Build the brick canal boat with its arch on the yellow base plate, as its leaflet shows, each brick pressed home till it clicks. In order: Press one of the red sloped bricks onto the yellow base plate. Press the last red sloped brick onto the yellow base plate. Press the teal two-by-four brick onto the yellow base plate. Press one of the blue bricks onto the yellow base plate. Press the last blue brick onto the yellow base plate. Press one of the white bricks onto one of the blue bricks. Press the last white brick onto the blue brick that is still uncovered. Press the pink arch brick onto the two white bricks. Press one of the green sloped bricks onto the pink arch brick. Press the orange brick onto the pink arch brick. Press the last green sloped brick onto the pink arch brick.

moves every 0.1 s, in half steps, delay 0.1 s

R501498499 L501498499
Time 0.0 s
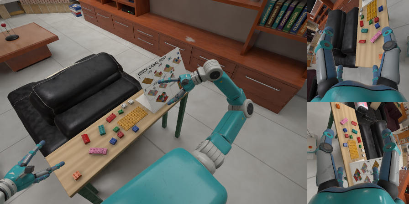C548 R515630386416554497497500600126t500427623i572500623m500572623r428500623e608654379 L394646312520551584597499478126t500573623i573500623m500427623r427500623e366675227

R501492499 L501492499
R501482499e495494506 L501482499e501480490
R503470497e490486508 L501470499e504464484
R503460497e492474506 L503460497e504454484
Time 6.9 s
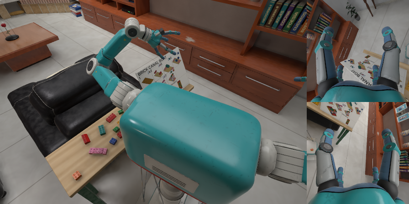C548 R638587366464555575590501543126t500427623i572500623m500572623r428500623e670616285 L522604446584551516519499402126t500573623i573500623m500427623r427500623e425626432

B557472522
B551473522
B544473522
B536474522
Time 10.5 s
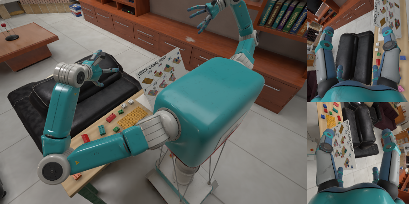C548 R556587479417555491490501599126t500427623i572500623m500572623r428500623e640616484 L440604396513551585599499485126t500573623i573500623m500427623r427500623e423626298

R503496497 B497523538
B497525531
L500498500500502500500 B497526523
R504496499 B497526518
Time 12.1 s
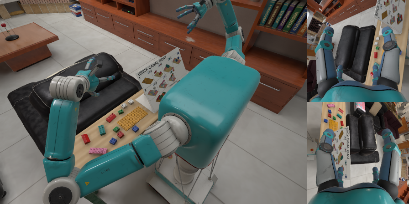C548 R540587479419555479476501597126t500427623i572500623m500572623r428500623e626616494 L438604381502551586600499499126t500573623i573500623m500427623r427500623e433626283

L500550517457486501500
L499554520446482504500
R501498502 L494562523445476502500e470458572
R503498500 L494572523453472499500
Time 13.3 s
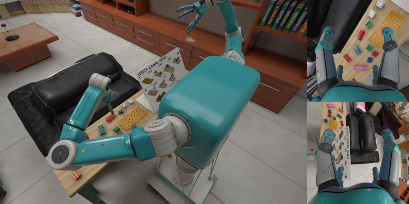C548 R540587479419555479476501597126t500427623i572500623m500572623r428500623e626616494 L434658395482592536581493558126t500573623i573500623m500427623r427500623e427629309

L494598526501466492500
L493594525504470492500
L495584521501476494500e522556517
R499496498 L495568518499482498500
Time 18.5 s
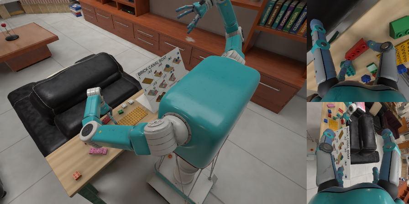C548 R540587479419555479476501597126t500427623i572500623m500572623r428500623e626616494 L422707405509599494560500580057t500535623i589500615m500465623r411500615e435645339

L524456488512540514500t500473489
L530470484517552520500
L533480484519554523500i496500502r504500502e491504445
L534490486516554523500i495500503r505500503
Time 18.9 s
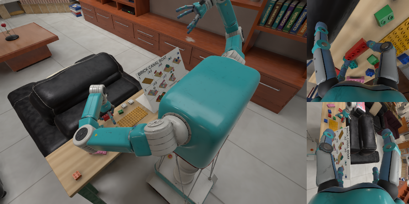C548 R540587479419555479476501597126t500427623i572500623m500572623r428500623e626616494 L426698404498600502578500562057t500535623i584500618m500465623r416500618e432642331

L532494487512554521500
L531496485507556520500i496500502r504500502
L531496485502558516500
L531496488494560512500
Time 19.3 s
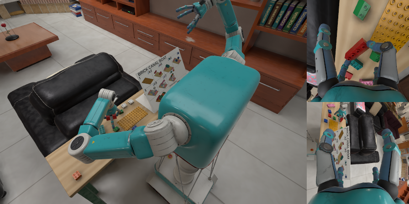C548 R540587479419555479476501597126t500427623i572500623m500572623r428500623e626616494 L433697401486598515596510526057t500535623i579500621m500465623r421500620e431643321

L531496488487560506500i498500501r502500501
L531496488481558501500
L531496488476556497500
L532498490473556497500
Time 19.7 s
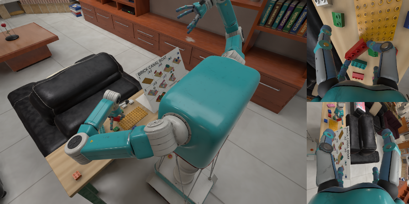C548 R540587479419555479476501597126t500427623i572500623m500572623r428500623e626616494 L439697398487598513597515480057t500535623i577500622m500465623r423500622e429639321

L534502489472556495500
L534510489474554494500
L531520488478550496500
L521526492486532498500
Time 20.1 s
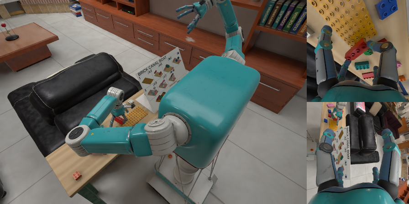C548 R540587479419555479476501597126t500427623i572500623m500572623r428500623e626616494 L446699396493600497580504440057t500535623i576500622m500465623r424500622e429636328

L509526496494512499500
L502518499
hold
hold
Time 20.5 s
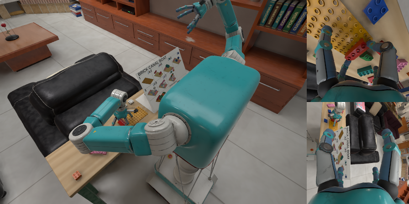C548 R540587479419555479476501597126t500427623i572500623m500572623r428500623e626616494 L449704394493599492570499429057t500535623i576500622m500465623r424500622e430638331

hold
Li510500494r489500494
Li513500492r487500492
Li513500492r488500492
Li512500491r490500493
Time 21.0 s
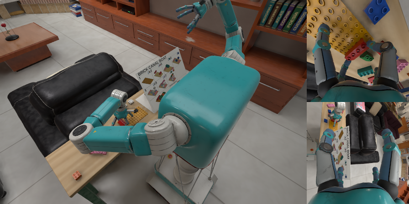C548 R540587479419555479476501597126t500427623i572500623m500572623r428500623e626616494 L449705395493599492571499429057t500535623i580500620m500465623r419500620e430639331

Li511500491r490500492
Lr491500492
hold
hold
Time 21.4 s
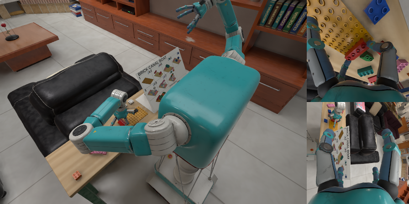C548 R540587479419555479476501597126t500427623i572500623m500572623r428500623e626616494 L449705395493599492571499429057t500535623i594500610m500465623r406500611e430639331

hold
hold
L503496500500502500500
L503498500
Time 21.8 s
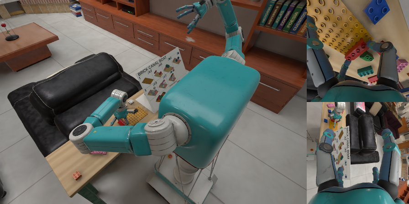C548 R540587479419555479476501597126t500427623i572500623m500572623r428500623e626616494 L449705395493599492571499429057t500535623i597500607m500465623r403500607e430639331

L503500500
L502502499
L502502499
L502502499
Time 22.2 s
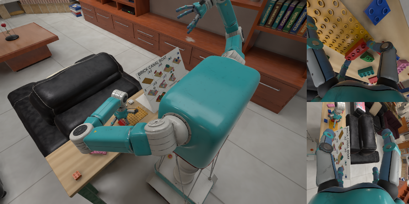C548 R540587479419555479476501597126t500427623i572500623m500572623r428500623e626616494 L449705395493599492570499429057t500535623i597500607m500465623r403500607e431639331

hold
L500500500
L500502500
L502506499
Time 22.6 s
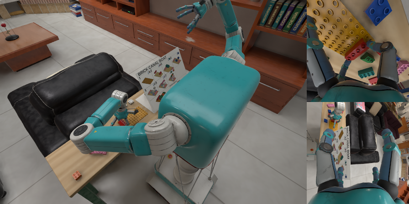C548 R540587479419555479476501597126t500427623i572500623m500572623r428500623e626616494 L449706395493599492570499429057t500535623i597500607m500465623r403500607e431639331

L502512499
L500520497
L500528497500500500500
L500528497
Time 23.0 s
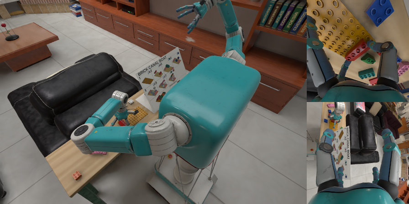C548 R541587479419554479476501597126t500427623i572500623m500572623r428500623e626616494 L449707395492599492570500428057t500536623i597500607m500466622r403500607e431640331

L500524497
hold
L502518496
L502506496
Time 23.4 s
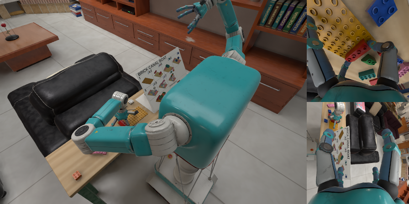C548 R541587479419554479476500597126t500427623i572500623m500572623r428500623e626616494 L449708395492599493570500428057t500537623i597500607m500467621r403500607e431640332

L502494496
L502494496
hold
hold
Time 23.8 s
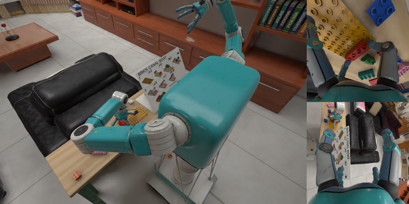C548 R540587479419555479476501597126t500427623i572500623m500572623r428500623e626616494 L449708395493599492570500429057t500537623i597500607m500466622r403500607e431640331

hold
L497496502
L492496506
L488496511
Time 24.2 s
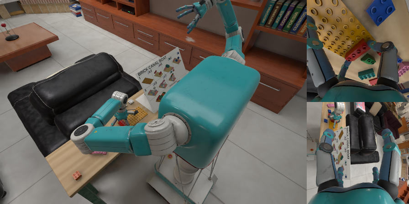C548 R540587479419555479476501597126t500427623i572500623m500572623r428500623e626616494 L449708395493599492570500429057t500537623i597500607m500466622r403500607e431640331

L485496513
L483496514
L485496513
L491496509
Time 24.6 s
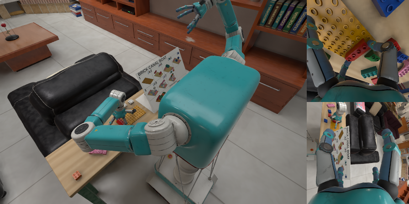C548 R540587479419555479476501597126t500427623i572500623m500572623r428500623e626616494 L445708398493599492570500429057t500537623i597500607m500466622r403500607e431639333

L495496503
hold
hold
hold
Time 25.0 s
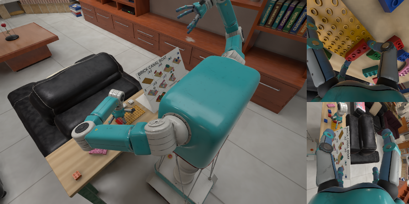C548 R540587479419555479476501597126t500427623i572500623m500572623r428500623e626616494 L444708399493599492570500428057t500537623i597500607m500466622r403500607e431639334

L502494499t500485496m500520494
Lt500500501m500501500r501500500
L502492499t500502500m500499500r501500500
L502488499t500502500m500498500r499500499
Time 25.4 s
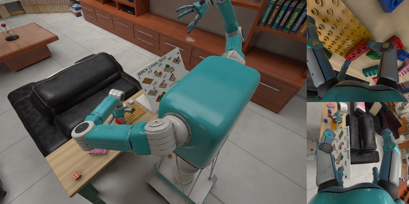C548 R540587479419555479476501597126t500427623i572500623m500572623r428500623e626616494 L444707399493599492570500429060t500538623i597500607m500465622r405500608e431639334

L500468500t500503499m500497500r497500498e497494495
L499450498503496500500t500507500m500491500r498500498
L490446490512476506500t500507500i499500501m500490500r499500500
L479450481523454511500
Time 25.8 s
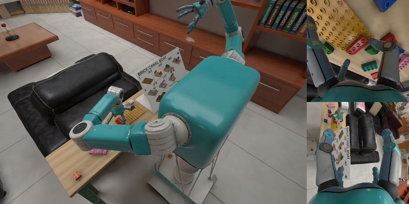C548 R540587479419555479476501597126t500427623i572500623m500572623r428500623e626616494 L444700399492599494572502431070t500544623i597500607m500460623r404500608e430637333

L473466475530444511500
L469482473533444509500r501500501
L469490473532444507500
L470492475531442502500m500500501
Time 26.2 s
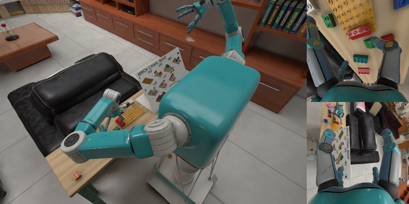C548 R540587479419555479476501597126t500427623i572500623m500572623r428500623e626616494 L437694394484598511593519468079t500547623i596500608m500454622r403500608e428635320

L471494476529442499500
L471496476525442497500
L472498478520440493500
L472498478517438490500
